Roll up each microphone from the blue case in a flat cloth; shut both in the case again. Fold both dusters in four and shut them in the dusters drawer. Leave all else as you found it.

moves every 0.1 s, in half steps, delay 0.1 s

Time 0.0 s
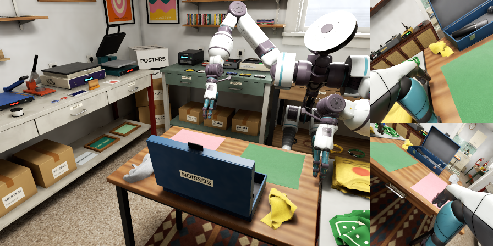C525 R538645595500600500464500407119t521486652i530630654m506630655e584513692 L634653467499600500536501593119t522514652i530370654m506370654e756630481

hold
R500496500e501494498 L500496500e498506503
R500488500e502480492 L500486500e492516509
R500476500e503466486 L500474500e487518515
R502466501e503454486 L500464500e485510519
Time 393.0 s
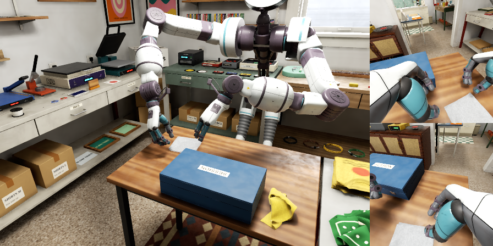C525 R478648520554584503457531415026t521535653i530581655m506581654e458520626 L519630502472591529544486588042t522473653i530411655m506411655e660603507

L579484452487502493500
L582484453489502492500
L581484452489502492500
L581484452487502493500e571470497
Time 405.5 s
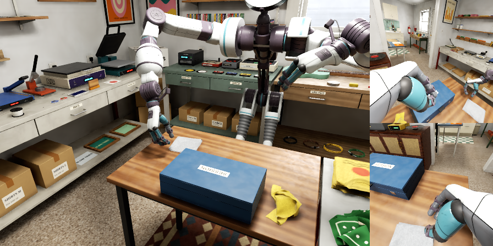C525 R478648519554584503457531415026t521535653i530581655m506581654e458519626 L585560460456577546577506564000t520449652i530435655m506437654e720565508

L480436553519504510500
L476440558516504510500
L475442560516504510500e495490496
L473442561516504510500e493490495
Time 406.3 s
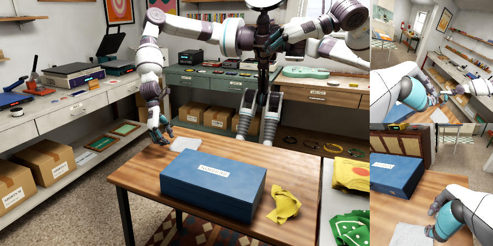C525 R478648520554584503457531415026t521535653i530581655m506581654e458520626 L576535484449557565579501561000t520449652i531435655m506437654e716562506

L473444561516504510500
L477448555515504508500
L480454549514504509500
L486468534511502508500
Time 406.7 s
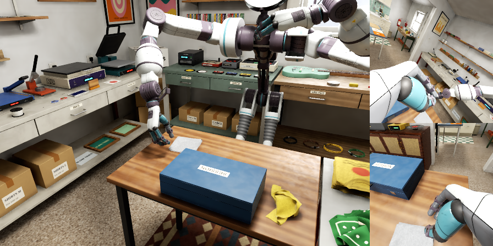C525 R478648519554584503457531415026t521535653i530581655m506581654e458519626 L571523496448547572581500559000t520449652i531435655m506437654e713562504

L490482521
L496492509504500503500
L499496503
hold
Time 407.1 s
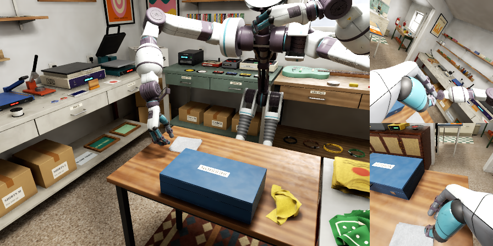C525 R478648519554584503457531415026t521535653i530581655m506581654e458519626 L569519500447542574581500558000t520449652i530435655m506437654e712562503

hold
hold
hold
hold
L500502500
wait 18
L504508495498500496500t501501500i500499500m500498500e508492503
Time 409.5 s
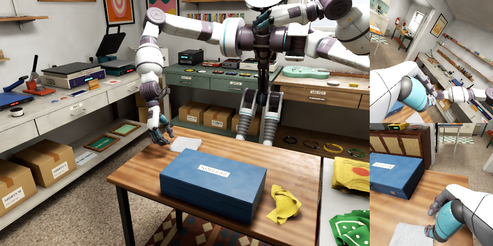C525 R478648519554584503457531415026t521535653i530581655m506581654e458519626 L569519500447542574581500558000t520449652i530435655m506437654e712562504

L508518489495498496500t501511501i501489502m500490501
L513536477492496493500t501521501i501486500m500481501
L519554468488494490500t500522500i500479500m500485499
L523568457484492486500m500485499
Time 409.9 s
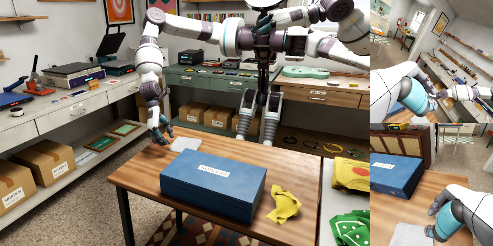C525 R478648520554584503457531415026t521535653i530581655m506581654e458519626 L571525497447547571580500560020t521463653i531423655m506422655e714561504

L527576452482492482500i499491500
L527580452480492483500e531498516
L529580451480492483500
L529582451480490483500t501499501i499501500
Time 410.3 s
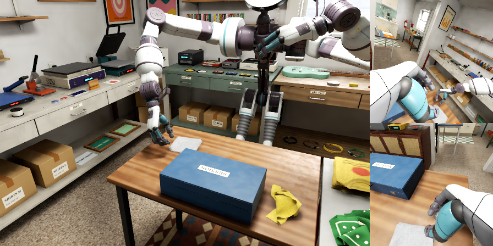C525 R478648519554584503457531415026t521535653i530581655m506581654e458519626 L576540487449560562577499564042t521473653i530411655m505411654e719562507

L527582452479490481500
L527584452479490481500
L527580452480492483500
L525584453480492483500e519500510
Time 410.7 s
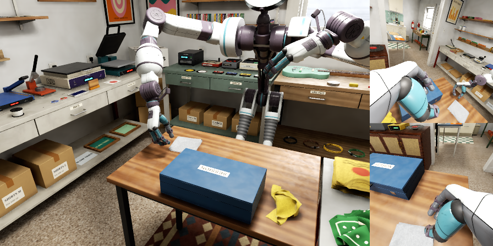C525 R478648519554584503457531415026t521535653i530581655m506581654e458519626 L582557477454573549572499569040t521472654i529412655m506411654e724563510

L524584454481490481500
L518586457481490481500
L514588461481492481500
L510592463483492480500
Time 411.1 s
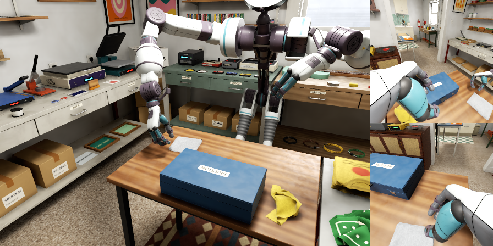C525 R478648519554584503457531415026t521535653i530581655m506581654e458519626 L587575467461584537568499574040t521472654i529412655m506411654e727564512

L508592464483492480500
L508594464484492481500e492510497
L508594464484492481500
L508592464483492480500
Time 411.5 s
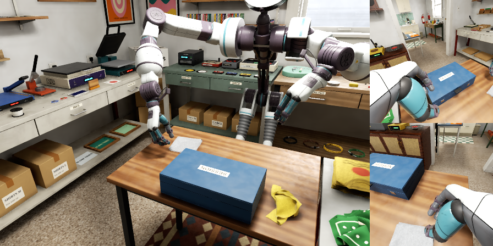C525 R478648519554584503457531415026t521535653i530581655m506581654e458519626 L589594459471592526564498577040t521472654i529412655m506411654e726567512

L507594465485492479500
L506596463485492479500
L508594462483492480500e478520493
L507596465483492480500e478520493
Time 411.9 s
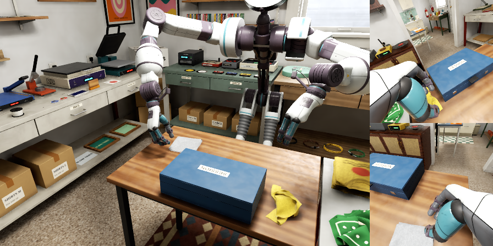C525 R478648519554584503457531415026t521535653i530581655m506581654e458519626 L591613451484598515559498581040t521472654i529412655m506411654e722571511

L508592464484492481500
L507586469485494483500
L506574472485494485500
L503554480489496488500
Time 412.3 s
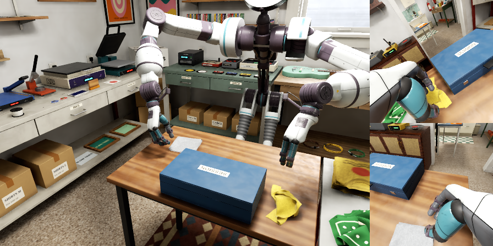C525 R478648519554584503457531415026t521535653i530581655m506581654e458519626 L593631444495600504555499583040t521472654i529412655m506411654e718575509

L501534488494498492500
L501514493
hold
hold
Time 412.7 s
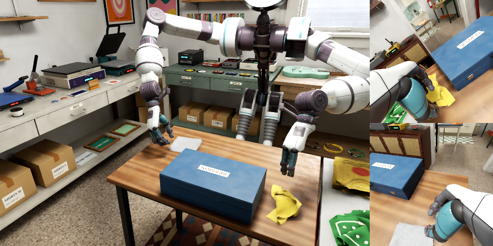C525 R478648519554584503457531415026t521535653i530581655m506581654e458519626 L594638441500600500554500584040t521472654i529412655m506411654e715579509

hold
L497504499498498501500t500497500i500503500m500503501
L493510499t500497499i500503499m501500500
L485522497496498502500t501490498i500508498m500502499
L481530494495498503500t500499500i500501500m500502500
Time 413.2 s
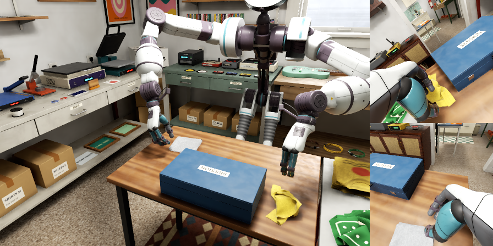C525 R478648519554584503457531415026t521535653i530581655m506581654e458519626 L593638441500600500553501585036t522470653i529414655m506413655e715579509

L477540494493496504500t500496500i500503500m500502500e483520498
L474546493491496505500t500491498i500506499m500504499e481522498
L477550494493496504500t499503500i500498500m500501500
L479550495495498503500
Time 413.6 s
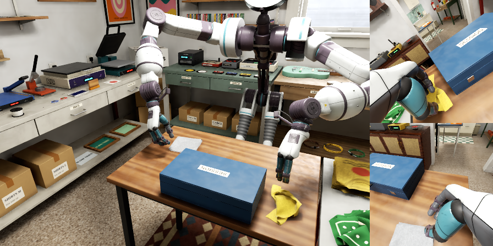C525 R478648520554584503457531415026t521535653i530581655m506581654e458519626 L589646440498600495551505586025t522463652i529420654m506415654e711583508

L485546497495498503500
L490542498
L495530498
L497518499
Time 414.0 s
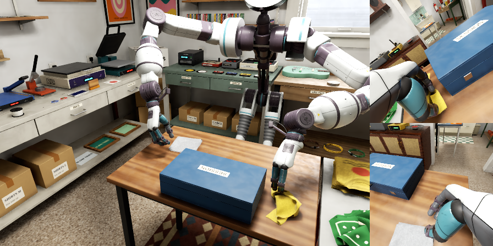C525 R478648519554584503457531415026t521535653i530581655m506581654e458519626 L586655439496600492550508586033t521469653i529415654m506415654e708589509

L500510500
hold
hold
L500500500
